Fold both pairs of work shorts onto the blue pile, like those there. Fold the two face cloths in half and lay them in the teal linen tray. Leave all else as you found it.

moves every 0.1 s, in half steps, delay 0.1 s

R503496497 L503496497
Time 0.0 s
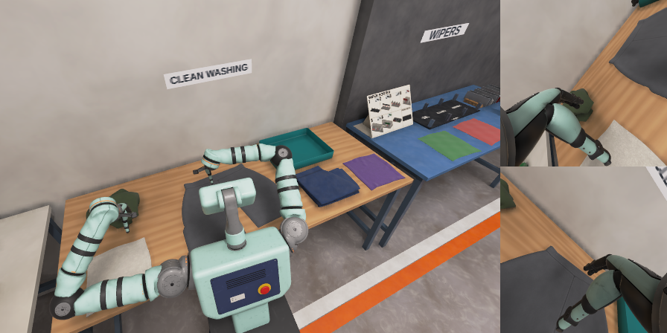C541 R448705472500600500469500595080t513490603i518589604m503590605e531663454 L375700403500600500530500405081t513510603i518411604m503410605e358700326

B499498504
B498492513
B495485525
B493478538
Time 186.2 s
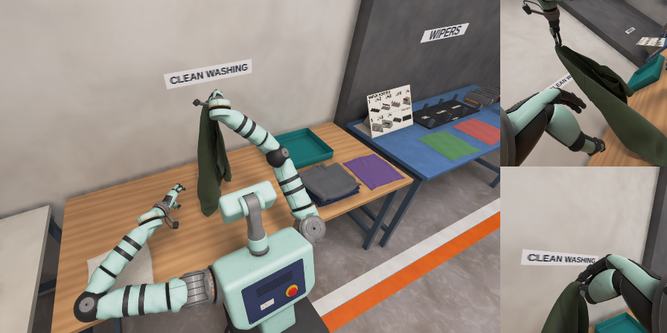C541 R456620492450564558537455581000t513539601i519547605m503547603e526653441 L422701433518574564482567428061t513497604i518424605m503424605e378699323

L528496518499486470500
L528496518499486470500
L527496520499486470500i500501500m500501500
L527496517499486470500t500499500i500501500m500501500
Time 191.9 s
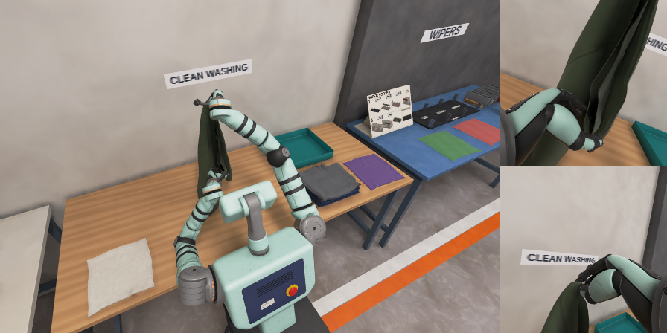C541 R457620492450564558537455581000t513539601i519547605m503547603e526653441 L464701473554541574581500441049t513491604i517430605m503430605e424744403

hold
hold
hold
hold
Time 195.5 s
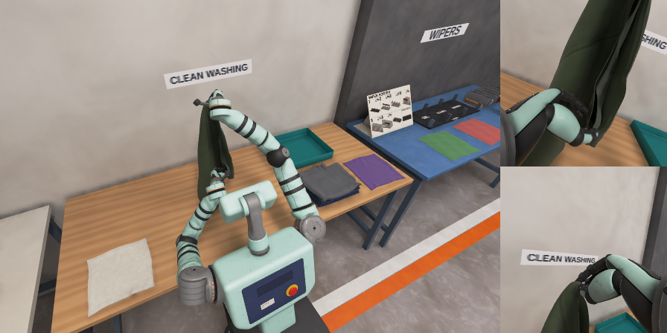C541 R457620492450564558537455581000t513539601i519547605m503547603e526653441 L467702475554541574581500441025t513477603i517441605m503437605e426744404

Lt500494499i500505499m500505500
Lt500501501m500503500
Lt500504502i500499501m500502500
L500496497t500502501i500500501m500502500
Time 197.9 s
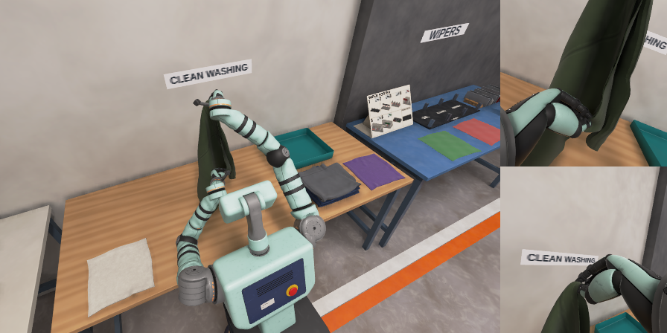C541 R457620492450564558537455581000t513539601i519547605m503547603e526653441 L467702475554541574581500441000t511462602i518454605m504454604e426744404

Lm500510495
Lt506474485
Li498521489
hold
hold
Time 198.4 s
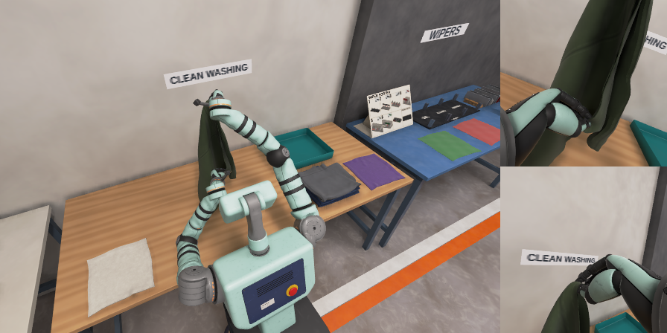C541 R457620492450564558537455581000t513539601i519547605m503547603e526653441 L467702475554541574581500441000t510461602i518455605m503454604e426744404

hold
Lt506474484
hold
hold
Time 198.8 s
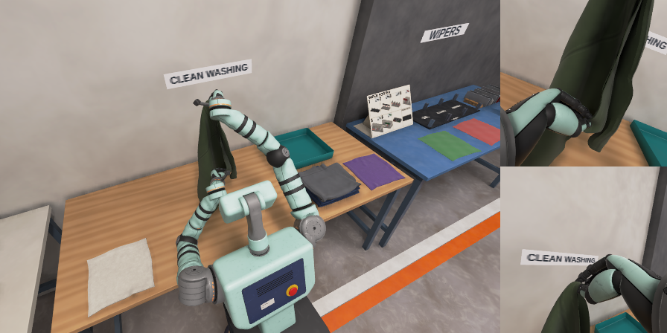C541 R457620492450564558537455581000t513539601i519547605m503547603e526653441 L467702475554541574581500441000t511462602i518455605m503454604e426744404

hold
hold
hold
hold
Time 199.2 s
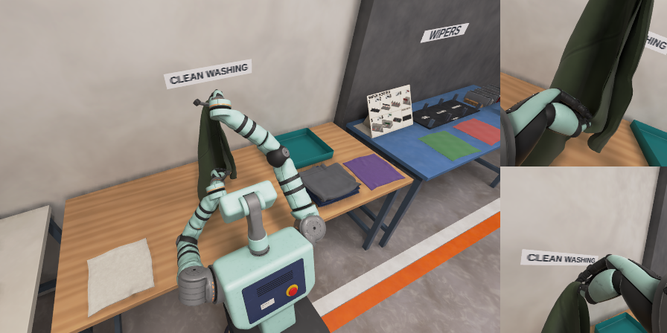C541 R457620492450564558537455581000t513539601i519547605m503547603e526653441 L467702475554541574581500441000t511462602i518455605m503454604e426744404

hold
hold
hold
hold
hold
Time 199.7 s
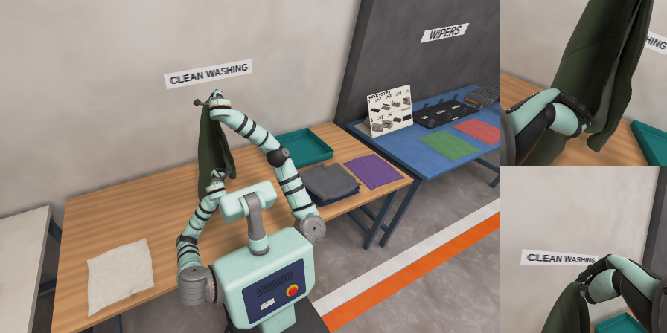C541 R457620492450564558537455581000t513539601i519547605m503547603e526653441 L467702475554541574581500441000t511462602i518455605m503454604e426744404

hold
R517498496503496497500 L483478488500500510500
R532500497505492493500 L464460478501498520500
R536500499505492493500 L460454476499498524500e471466506
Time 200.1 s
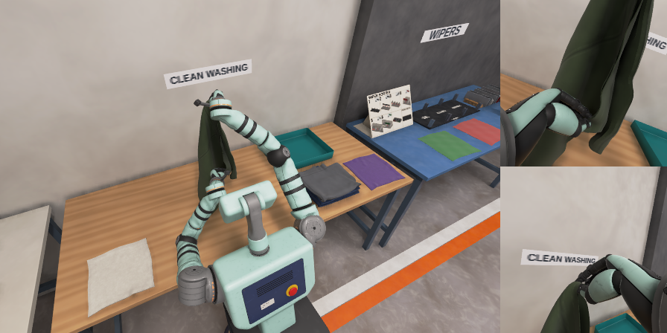C541 R458620492450564558535453581000t513539601i519547605m503547603e528653443 L465701474552542574581503441000t511462602i518455605m503454604e425743404

R534500500505492493500 L460454476498498523500e470464504
R533500499506492492500 L458454475499496521500e473466502
R534498498506492492500 L456454474501496523500e473466502
R534498498506492492500 L457454476499498524500e472468500
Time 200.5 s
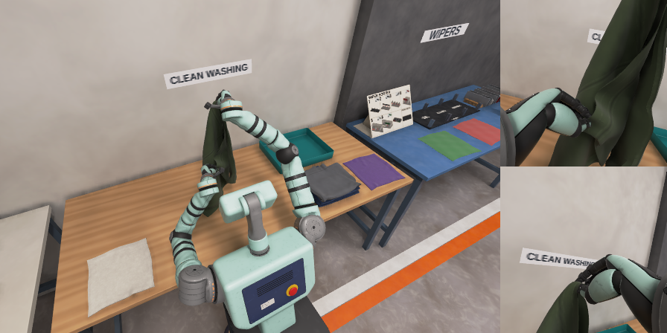C541 R465621493449564558527448581000t513539601i519547605m503547603e537655449 L455691470543551575580516443000t511461602i518455605m503454604e419735405

R533500499505492493500 L460454476499498521500e473466499
R533500499505492493500 L460454476499496521500
R533500499506492492500 L460456476501496523500
R533500499506492492500 L463452476501496523500
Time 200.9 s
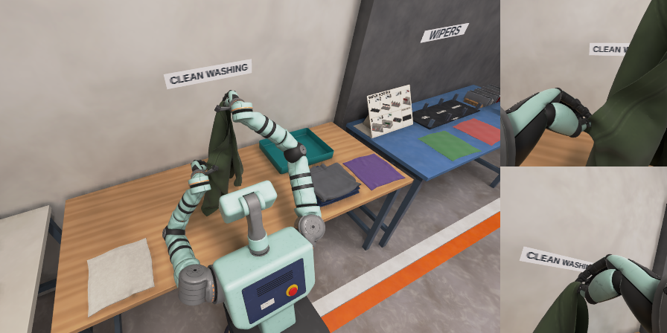C541 R472622494449564558519443580000t513539601i519547605m503547603e545658453 L445682465532558575578530444000t511461602i518455605m503454604e414727406

R530504499504494492500 L467450478499496521500
R530504496505494493500 L470450483499496521500
R530506496505492493500 L476448483499498521500
R527508496505492493500 L481446487501498520500
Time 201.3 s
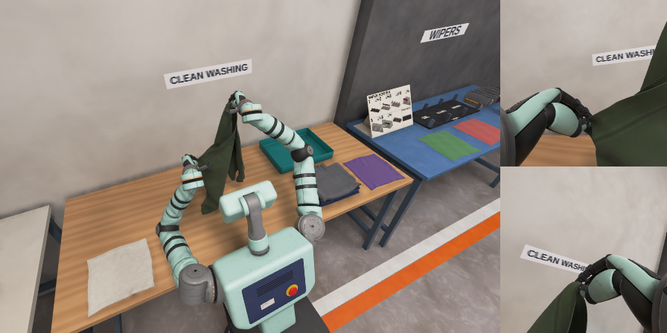C541 R479623494450564558511438578000t513539601i519547605m503547603e553660455 L437672461519563575573542446000t511461602i518455605m503454604e409718405

R527510496505494493500 L484444487501496520500
R527510496505494493500 L485444489500498518500
R526508494505494493500 L485444489500498518500
R525510495504494492500 L487444487501498520500
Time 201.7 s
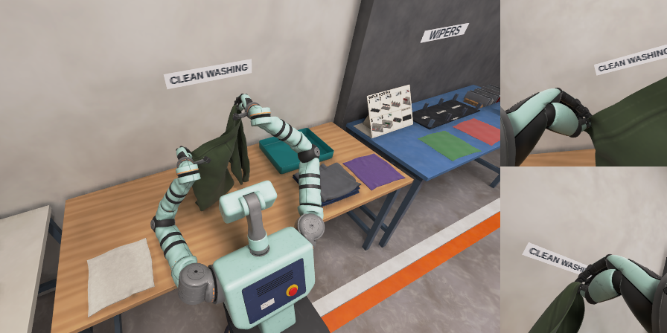C541 R485626494450564558504434575000t513539601i519547605m503547603e561664457 L432661459508566575567552447000t511461602i518455605m503454604e407708404

R525510495505492493500 L487444487501498520500
R526510494505492493500 L485444489501496520500
R526510494505494493500 L485444489501496520500
R526510494505494493500 L485444489501498517500
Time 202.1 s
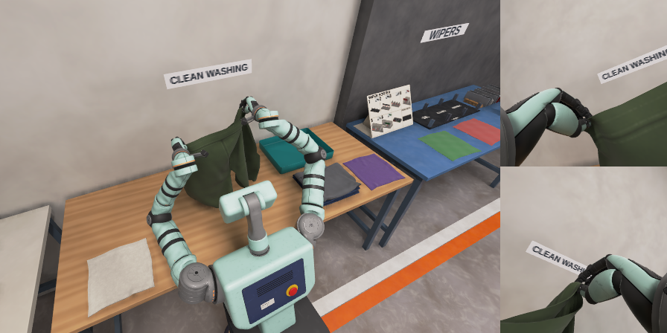C541 R491629493450564558496431573000t513539601i519547605m503547603e568667458 L429649458496566575559562448000t511461602i518455605m503454604e407698403

R525510492505492493500 L485444489501498517500
R525510495505494493500 L485444489501498520500
R525508495505494493500 L487450490501498520500
R515504496 L492468491
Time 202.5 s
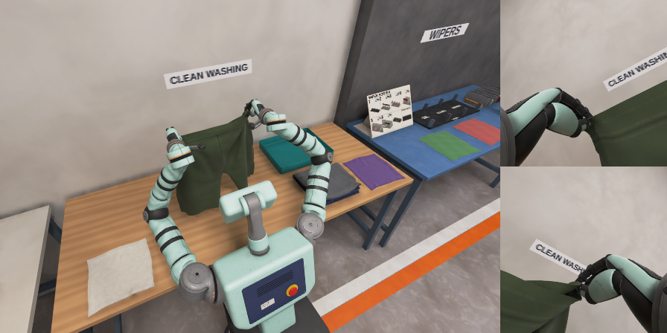C541 R496632493451564559490429569000t513539601i519547605m503547603e576671458 L425637456486565574550569448000t511461602i518455605m503454604e407688401

hold
hold
hold
hold
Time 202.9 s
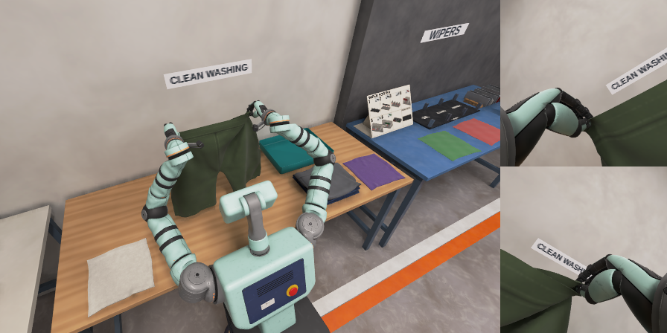C541 R498634493451565559487428568000t513539601i519547605m503547603e578672458 L424634455482565574547572449000t511461602i518455605m503454604e407685400

L501496494
hold
hold
hold
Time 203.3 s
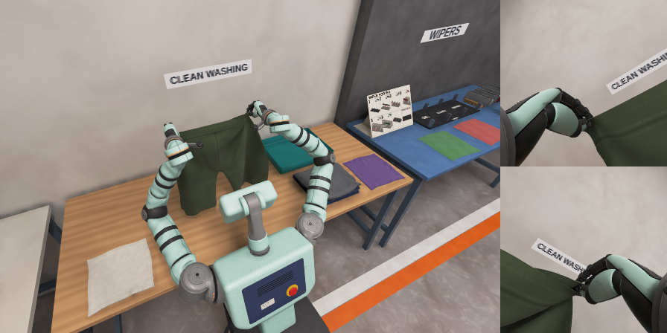C541 R498633493451565558487428568000t513539601i519547605m503547603e578672458 L424634455482564574547572449000t511461602i518455605m503454604e407685400

hold
hold
hold
hold
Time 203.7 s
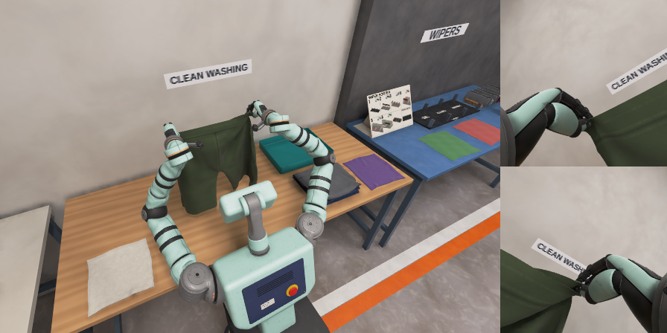C541 R498634493451565558487428568000t513539601i519547605m503547603e578672458 L424634455482564574547572449000t511461602i518455605m503454604e407685400

hold
hold
hold
hold
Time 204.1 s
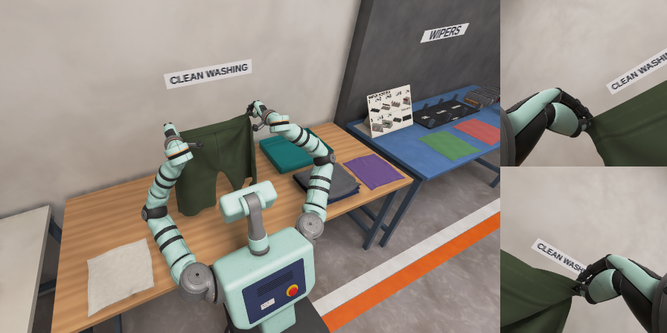C541 R498634493451565558487428568000t513539601i519547605m503547603e578672458 L424634455482564574547572449000t511461602i518455605m503454604e407685400

hold
hold
hold
hold
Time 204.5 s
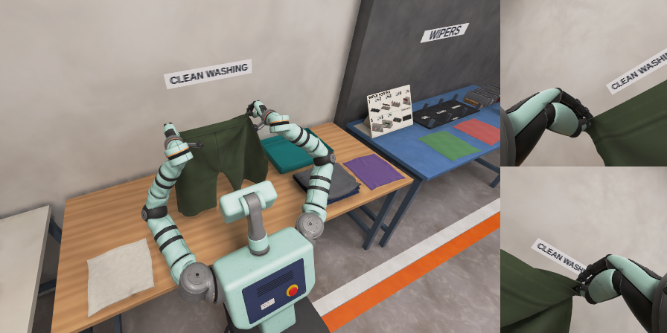C541 R498634493451565558487428568000t513539601i519547605m503547603e578672458 L424634455482564574547572449000t511461602i518455605m503454604e407685400

hold
hold
hold
hold
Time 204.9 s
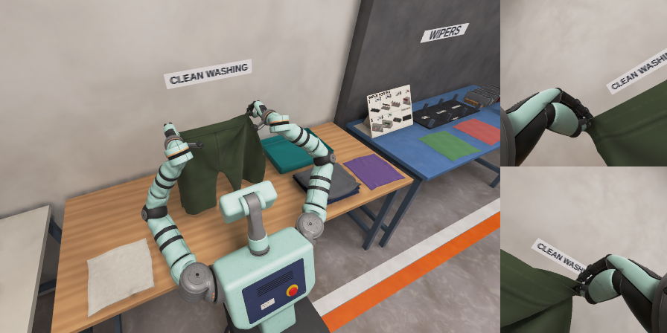C541 R498634493451565558487428568000t513539601i519547605m503547603e578672458 L424634455482564574547572449000t511461602i518455605m503454604e407685400

hold
hold
hold
hold
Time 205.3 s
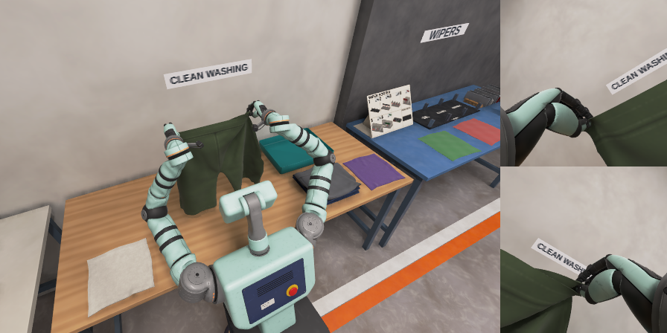C541 R498634493451565558487428568000t513539601i519547605m503547603e578672458 L424634455482564574547572449000t511461602i518455605m503454604e407685400

hold
hold
hold
hold
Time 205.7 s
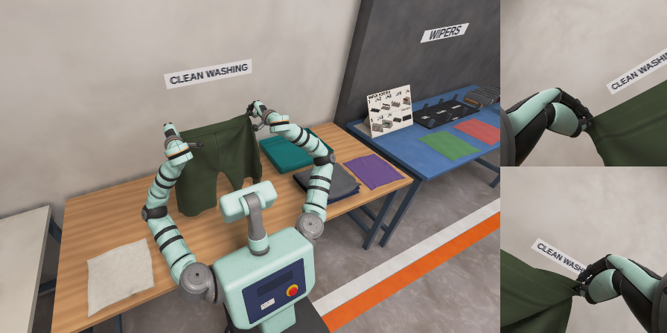C541 R498634493451565558487428568000t513539601i519547605m503547603e578672458 L424634455482564574547572449000t511461602i518455605m503454604e407685400

hold
hold
hold
hold
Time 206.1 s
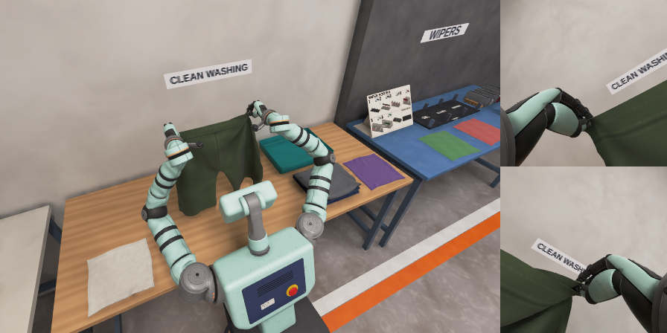C541 R498634493451565558487428568000t513539601i519547605m503547603e578672458 L424634455482564574547572449000t511461602i518455605m503454604e407685400

hold
hold
hold
hold
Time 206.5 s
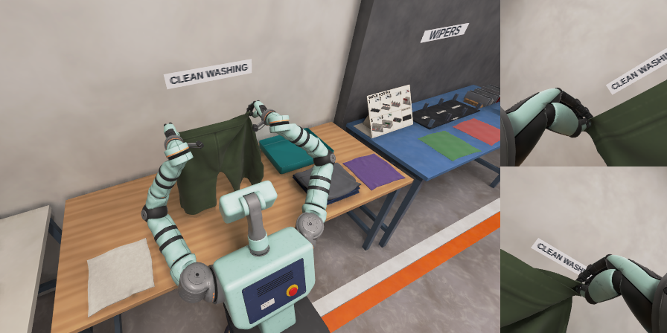C541 R498634493451565558487428568000t513539601i519547605m503547603e578672458 L424634455482564574547572449000t511461602i518455605m503454604e407685400

hold
hold
hold
hold
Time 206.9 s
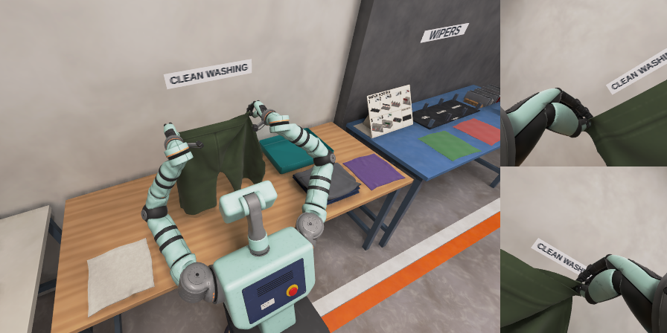C541 R498634493451565558487428568000t513539601i519547605m503547603e578672458 L424634455482564574547572449000t511461602i518455605m503454604e407685400

hold
hold
hold
hold
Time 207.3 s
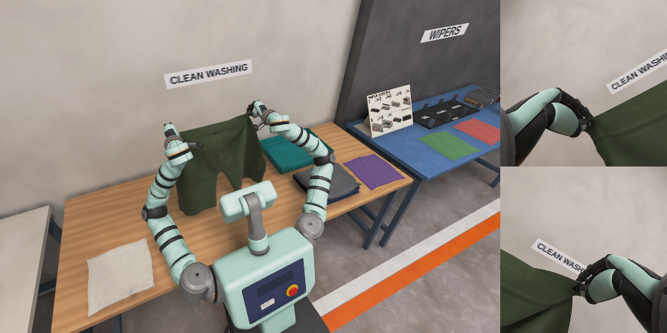C541 R498634493451565558487428568000t513539601i519547605m503547603e578672458 L424634455482564574547572449000t511461602i518455605m503454604e407685400

hold
hold
hold
hold
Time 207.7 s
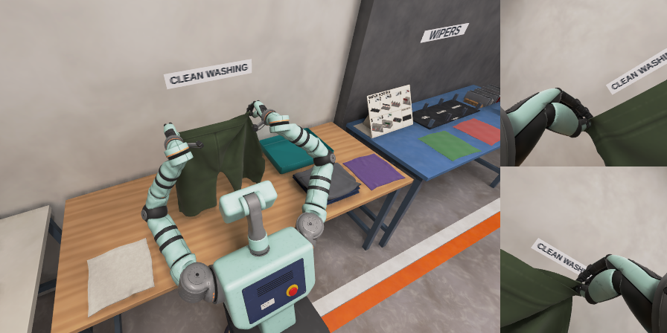C541 R498634493451565558487428568000t513539601i519547605m503547603e578672458 L424634455482564574547572449000t511461602i518455605m503454604e407685400

hold
hold
hold
hold
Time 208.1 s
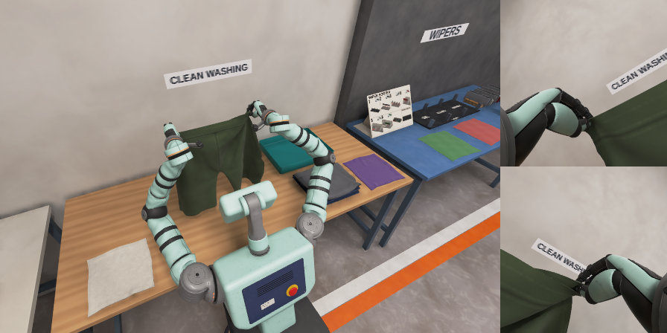C541 R498634493451565558487428568000t513539601i519547605m503547603e578672458 L424634455482564574547572449000t511461602i518455605m503454604e407685400

hold
hold
hold
hold
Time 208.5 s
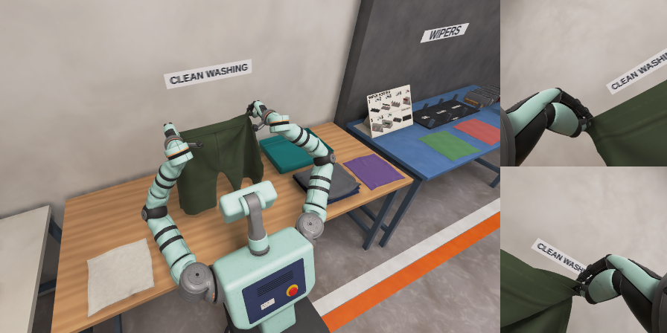C541 R498634493451565558487428568000t513539601i519547605m503547603e578672458 L424634455482564574547572449000t511461602i518455605m503454604e407685400

hold
hold
hold
hold
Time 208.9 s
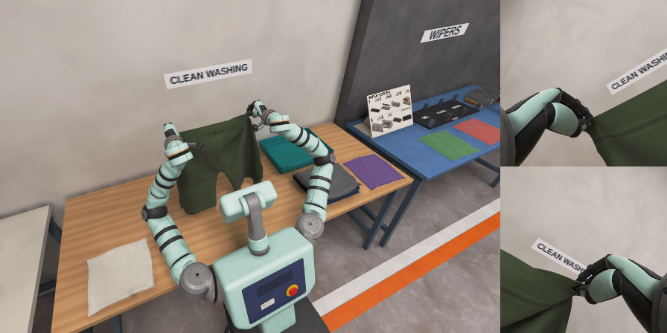C541 R498634493451565558487428568000t513539601i519547605m503547603e578672458 L424634455482564574547572449000t511461602i518455605m503454604e407685400

hold
hold
hold
hold
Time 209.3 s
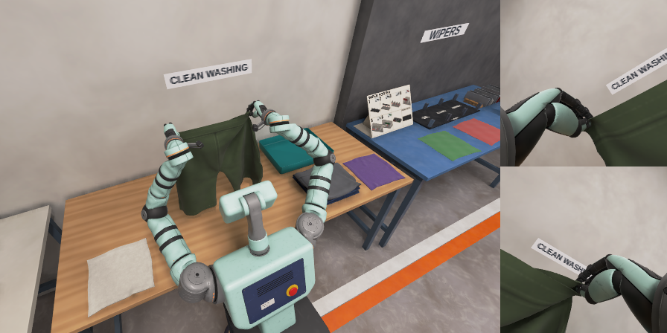C541 R498634493451565558487428568000t513539601i519547605m503547603e578672458 L424634455482564574547572449000t511461602i518455605m503454604e407685400

hold
hold
hold
hold
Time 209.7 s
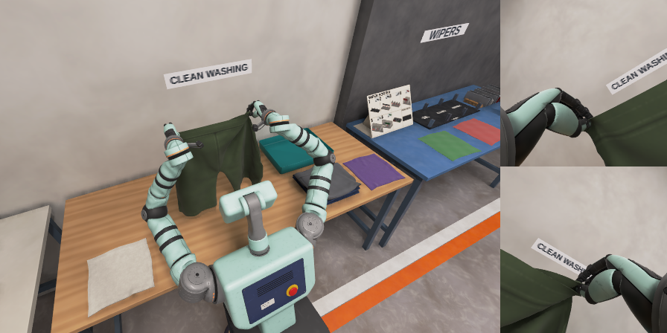C541 R498634493451565558487428568000t513539601i519547605m503547603e578672458 L424634455482564574547572449000t511461602i518455605m503454604e407685400

hold
hold
hold
hold
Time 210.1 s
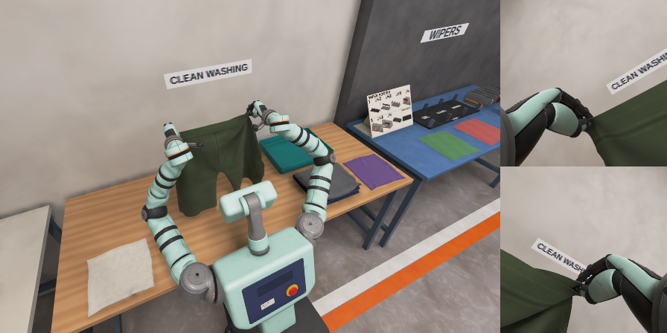C541 R498634493451565558487428568000t513539601i519547605m503547603e578672458 L424634455482564574547572449000t511461602i518455605m503454604e407685400

hold
hold
hold
hold
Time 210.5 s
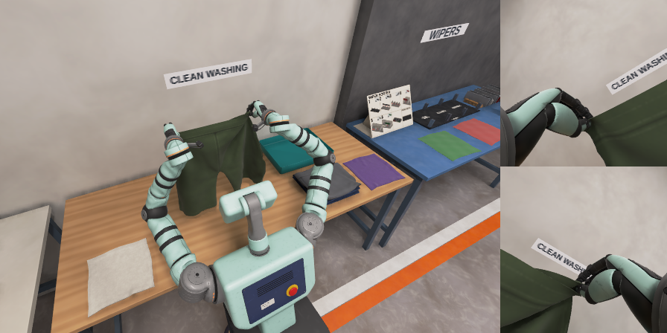C541 R498634493451565558487428568000t513539601i519547605m503547603e578672458 L424634455482564574547572449000t511461602i518455605m503454604e407685400

hold
hold
hold
hold
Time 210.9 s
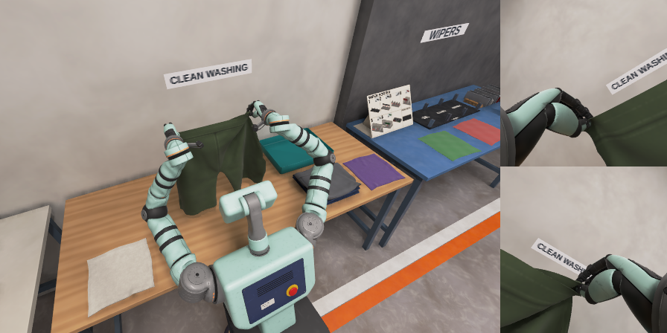C541 R498634493451565558487428568000t513539601i519547605m503547603e578672458 L424634455482564574547572449000t511461602i518455605m503454604e407685400

hold
hold
hold
hold
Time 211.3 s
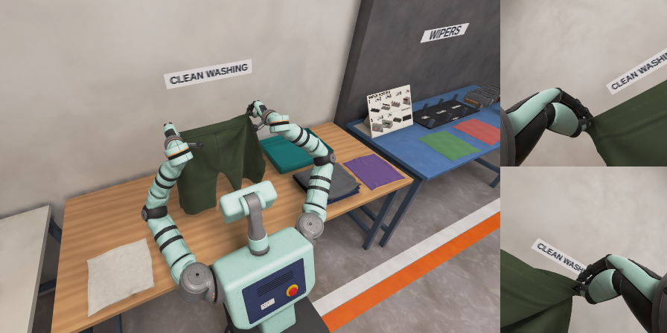C541 R498634493451565558487428568000t513539601i519547605m503547603e578672458 L424634455482564574547572449000t511461602i518455605m503454604e407685400

hold
hold
hold
hold
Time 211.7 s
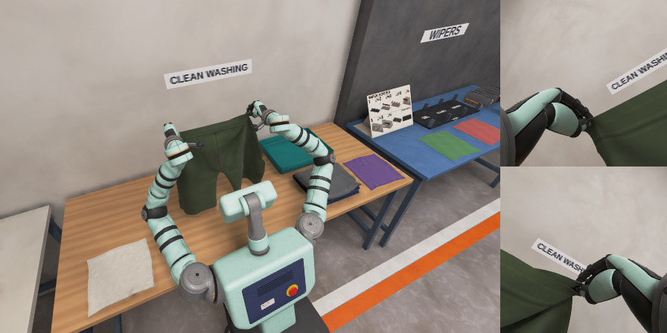C541 R498634493451565558487428568000t513539601i519547605m503547603e578672458 L424634455482564574547572449000t511461602i518455605m503454604e407685400

hold
hold
hold
hold
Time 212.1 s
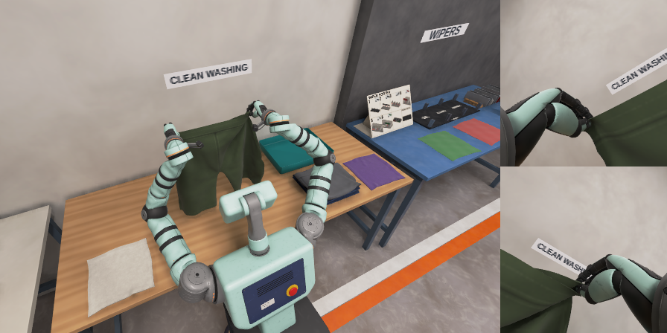C541 R498634493451565558487428568000t513539601i519547605m503547603e578672458 L424634455482564574547572449000t511461602i518455605m503454604e407685400

hold
hold
hold
B497500500
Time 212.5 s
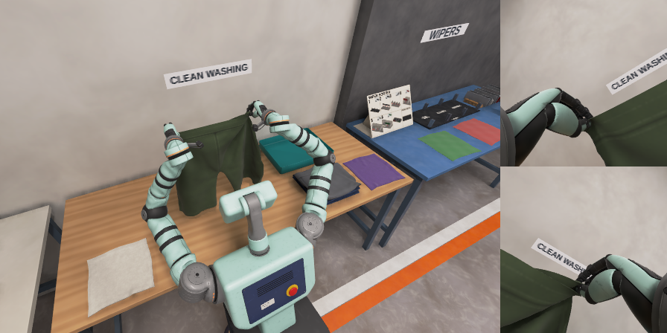C541 R498634493451565558487428568000t513539601i519547605m503547603e578672458 L424634455482564574547572449000t511461602i518455605m503454604e407685400

B488499500
B477498500
L507490484501500502500 B467496500
B458495499
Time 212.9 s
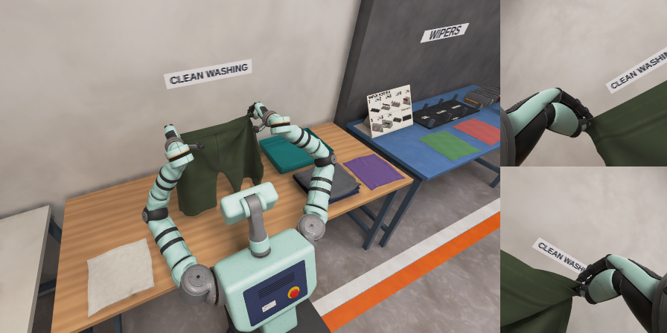C541 R500634490451565558487429569000t513539601i519547605m503547603e581671453 L425635452482565574547571449000t511461602i518455605m503454604e409685396

B450495499
B443494499
B439493500
B436493500
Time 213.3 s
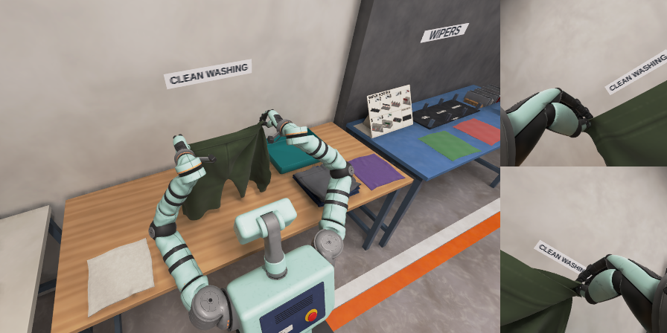C541 R513634470451565559487428568000t513539601i519547605m503547603e593671434 L439634433482564574547572449000t511461602i518455605m503454604e421685378

B435493499
B436493499
B439494499
B443494499
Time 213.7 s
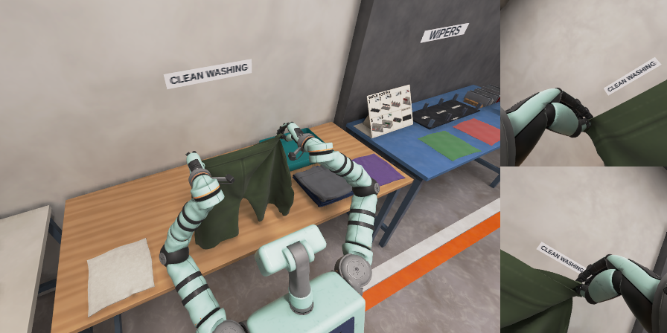C541 R529633446451564559488428568000t513539601i519547605m503547603e609671410 L455633408482564575547572449000t511461602i518455605m503454604e437685354

B450495500
B458496500
B467496499
B477497500
